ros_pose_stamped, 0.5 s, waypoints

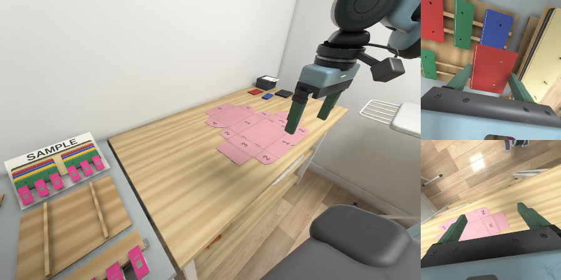R 370 -398 273, 0 0 -100, 0 100 0, 110. L 479 494 102, 0 1 -100, -99 -13 -1, 79. Base. Camera 207 -43 466, 68 -39 -62, -50 -87 0
right_pose: {position: {x: 0.3700, y: -0.3981, z: 0.2730}, orientation: {x: 0.000, y: 1.000, z: 0.000, w: 0.000}}
right_gripper: {position: 0.1100}
left_pose: {position: {x: 0.4791, y: 0.4944, z: 0.1025}, orientation: {x: -0.752, y: 0.659, z: 0.002, w: 0.006}}
left_gripper: {position: 0.0794}
base: {forward: 0.0000, left: 0.0000, turn_left: 0.000}

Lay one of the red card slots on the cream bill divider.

right_pose: {position: {x: 0.3701, y: -0.3982, z: 0.2729}, orientation: {x: 0.000, y: 1.000, z: 0.000, w: 0.000}}
left_pose: {position: {x: 0.3910, y: 0.4167, z: 0.1011}, orientation: {x: -0.761, y: 0.649, z: 0.000, w: 0.002}}
left_gripper: {position: 0.0765}
